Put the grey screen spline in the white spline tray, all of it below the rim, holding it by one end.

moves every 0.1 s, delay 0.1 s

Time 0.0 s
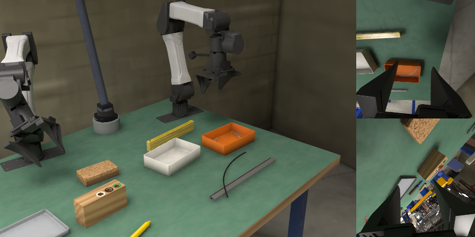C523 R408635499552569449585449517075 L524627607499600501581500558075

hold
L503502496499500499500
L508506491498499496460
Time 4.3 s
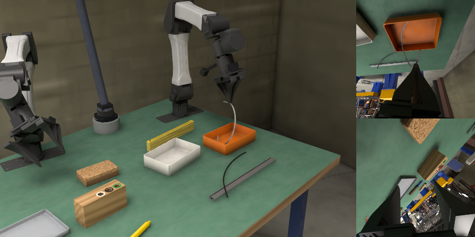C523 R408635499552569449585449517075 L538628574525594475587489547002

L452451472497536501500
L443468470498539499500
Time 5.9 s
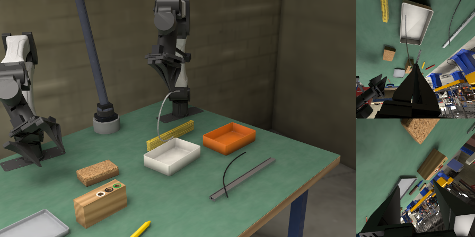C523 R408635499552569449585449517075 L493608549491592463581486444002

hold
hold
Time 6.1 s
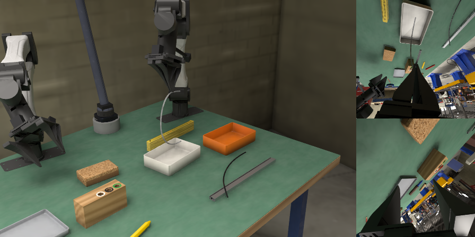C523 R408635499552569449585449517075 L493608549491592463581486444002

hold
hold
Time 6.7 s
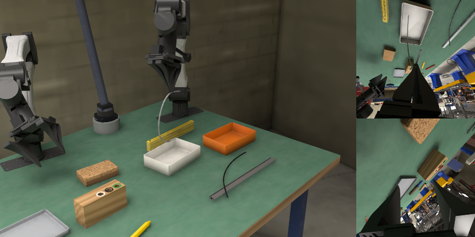C523 R408635499552569449585449517075 L493608549491592463581486444002

hold
hold
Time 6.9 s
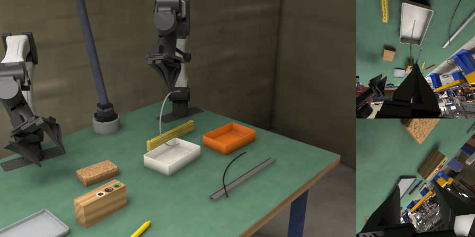C523 R408635499552569449585449517075 L493608549491592463581486444002

hold
hold
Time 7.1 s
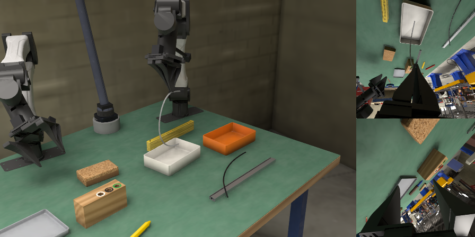C523 R408635499552569449585449517075 L493608549491592463581486444002

hold
hold
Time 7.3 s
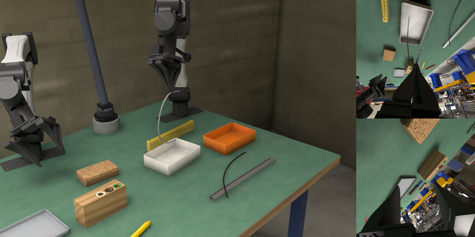C523 R408635499552569449585449517075 L493608549491592463581486444002

hold
hold
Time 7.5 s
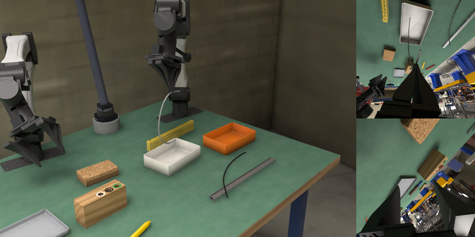C523 R408635499552569449585449517075 L493608549491592463581486444002

hold
hold
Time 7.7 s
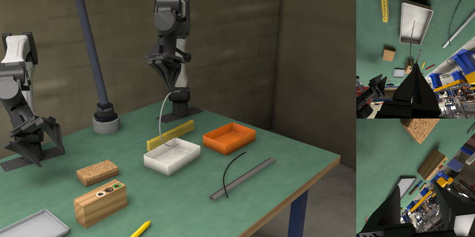C523 R408635499552569449585449517075 L493608549491592463581486444002

hold
hold
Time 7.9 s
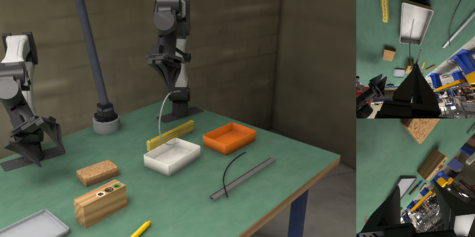C523 R408635499552569449585449517075 L493608549491592463581486444002

hold
hold
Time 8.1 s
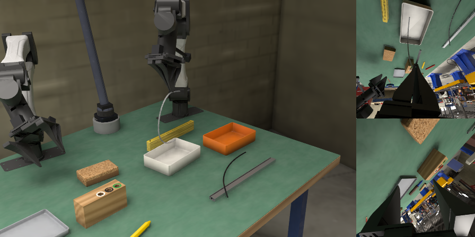C523 R408635499552569449585449517075 L493608549491592463581486444002

hold
hold
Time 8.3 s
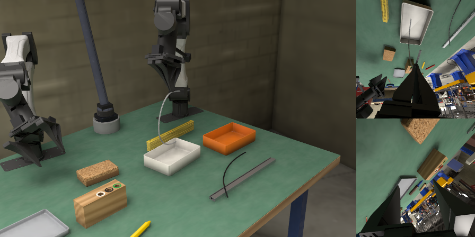C523 R408635499552569449585449517075 L493608549491592463581486444002

hold
hold
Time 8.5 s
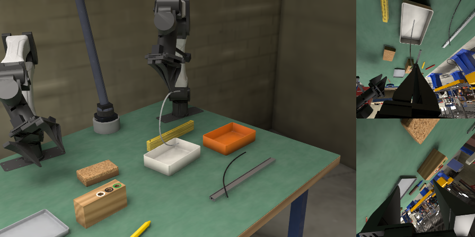C523 R408635499552569449585449517075 L493608549491592463581486444002

hold
hold
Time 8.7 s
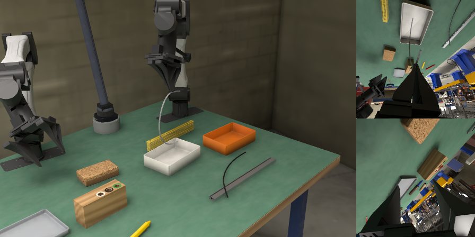C523 R408635499552569449585449517075 L493608549491592463581486444002

L499501500
L499508501
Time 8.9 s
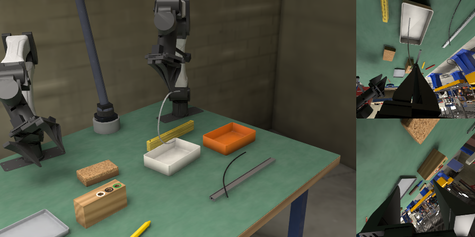C523 R408635499552569449585449517075 L493608549491592463581486444002

L498517502501501499500
L499529504502501498500
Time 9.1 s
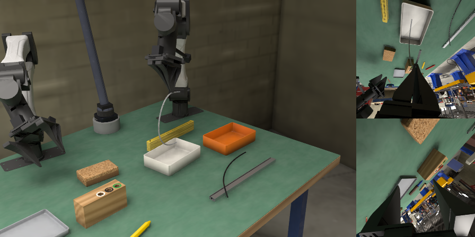C523 R408635499552569449585449517075 L493609549491592463581485444002

L501536504502501497500
L505543503502500497500
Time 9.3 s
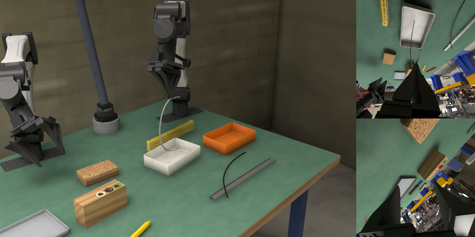C523 R408635499552569449585449517075 L492615550492593464581485443002

L510545501503500498500
L514545499503501499500
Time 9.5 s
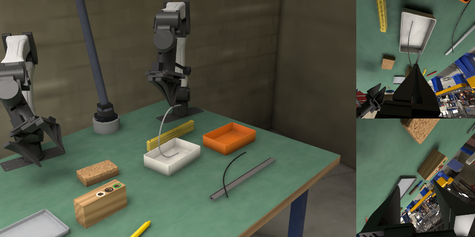C523 R408635499552569449585449517075 L493623550493594466581485443002

L519543498503502500500
L521543495503503501500
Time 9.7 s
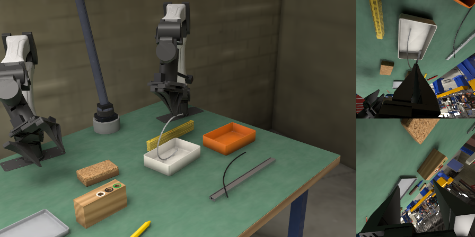C523 R408635499552569449585449517075 L496630550494594468580486442002

L519543493504504501500
L512543491504503501500
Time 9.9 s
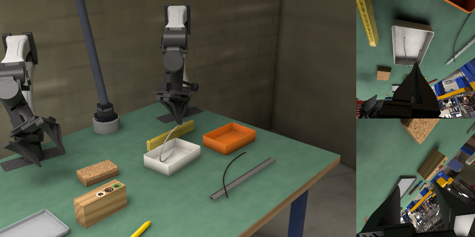C523 R408635499552569449585449517075 L499637549493595469579487441002

L506542490503503501500
L501540491
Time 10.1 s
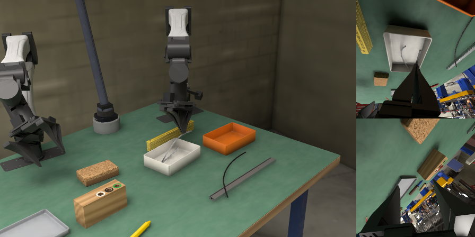C523 R408635499552569449585449517075 L501642548492595471578488439002

L499537493
L498534495
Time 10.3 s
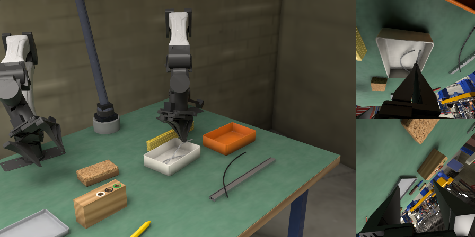C523 R408635499552569449585449517075 L501649546491596472578489438002

L498531496500499501500
L497528498
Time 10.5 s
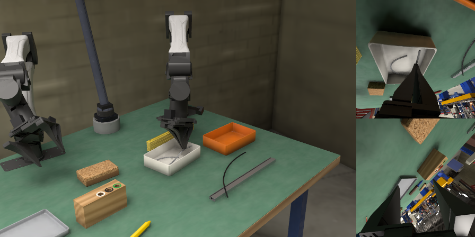C523 R408635499552569449585449517075 L501656544491596472578489438002

L497524499
L497516500
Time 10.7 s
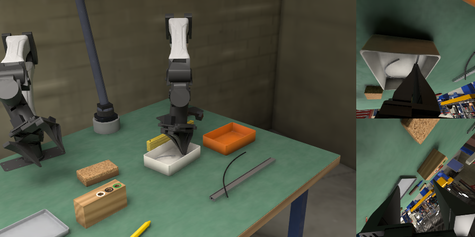C523 R408635499552569449585449517075 L501660544491595472578489439002

hold
hold
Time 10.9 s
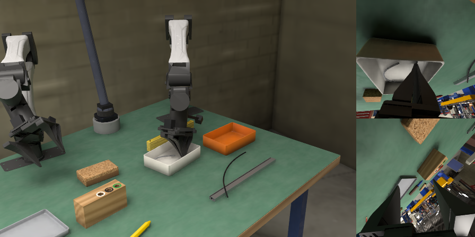C523 R408635499552569449585449517075 L500663544491595472578489439002

hold
L498503501501500500512
hold
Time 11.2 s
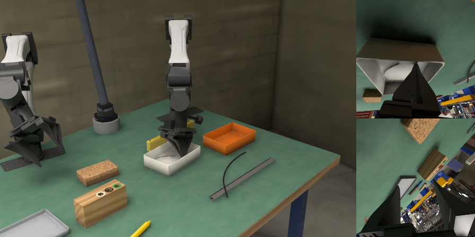C523 R408635499552569449585449517075 L500663544491595472578489439002

hold
hold
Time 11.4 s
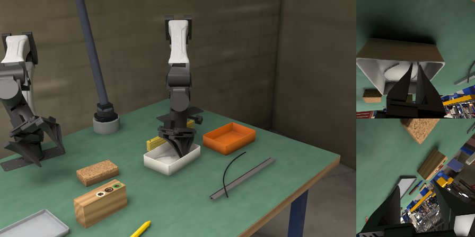C523 R408635499552569449585449517075 L500663544491596472578489439014

L499497501
L498486502500499501500
L497472503499499500500
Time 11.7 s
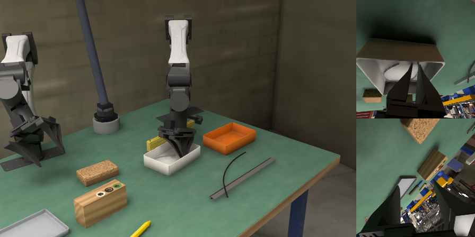C523 R408635499552569449585449517075 L501663544491596472578489439014

L497456504497499500500
L498445505496498500540
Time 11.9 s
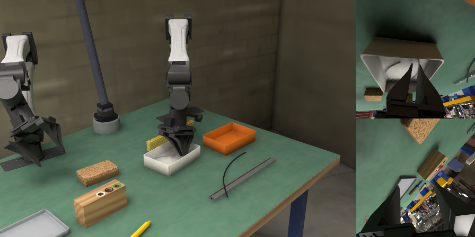C523 R408635499552569449585449517075 L500660545491596473579490439014

L498440508496498500540
L497446511496498499540
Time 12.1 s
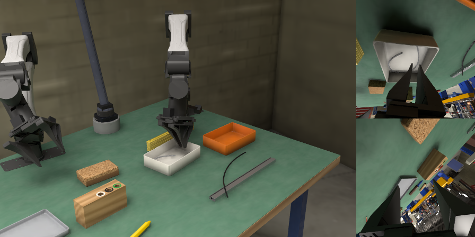C523 R408635499552569449585449517075 L500651545491595470579489440023

L497456511497498499530
L497470509
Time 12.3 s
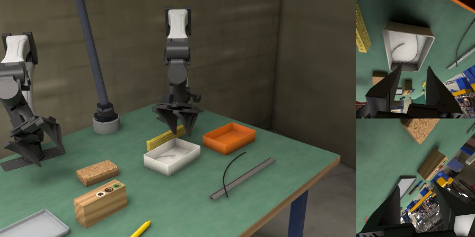C523 R408635499552569449585449517075 L500641547492594468580487441063

hold
L499492502
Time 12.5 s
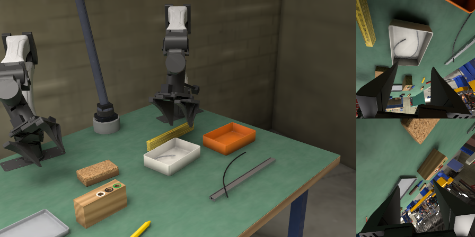C523 R408635499552569449585449517075 L499636549493594467580486442075

hold
hold
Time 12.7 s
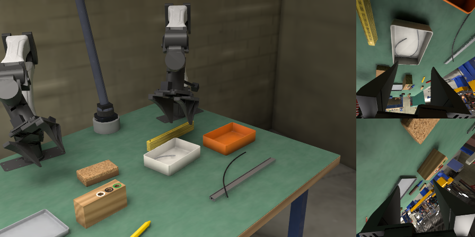C523 R408635499552569449585449517075 L499635549492594467580486442075

hold
hold
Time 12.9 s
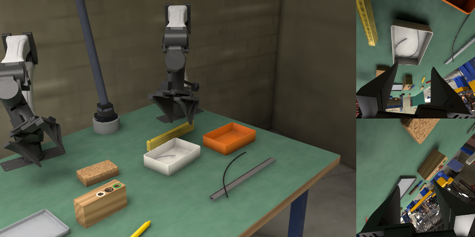C523 R408635499552569449585449517075 L499635549492594467580486442075

hold
hold
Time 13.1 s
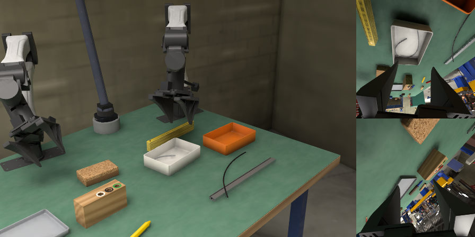C523 R408635499552569449585449517075 L499635549492594467580486442075

hold
hold
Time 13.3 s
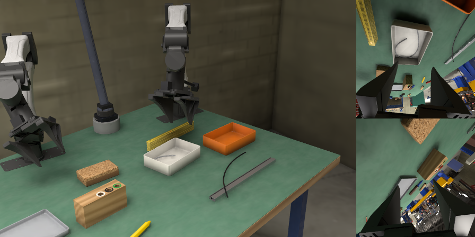C523 R408635499552569449585449517075 L499635549492594467580486442075

hold
hold
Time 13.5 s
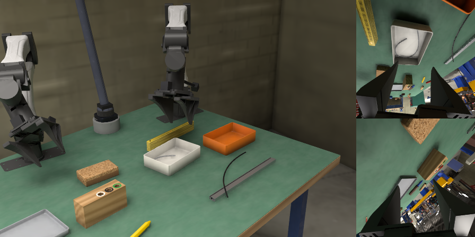C523 R408635499552569449585449517075 L499635549492594467580486442075

done
